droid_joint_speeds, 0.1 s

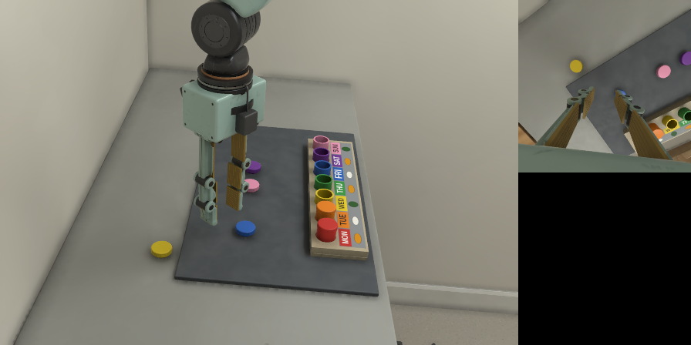R joints -14 34 116 0 30 20, 679 162 98, -1 -1 -100, -9 -100 1, 53. Torso joints 145. Base. Camera 103 904 766, 47 -70 -54, -80 -59 7

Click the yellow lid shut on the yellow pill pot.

[-0.13, 0.16, -0.29, 0.06, 0.09, -0.60, 0.70, 0.000, 0.000, 0.000, 0.00]
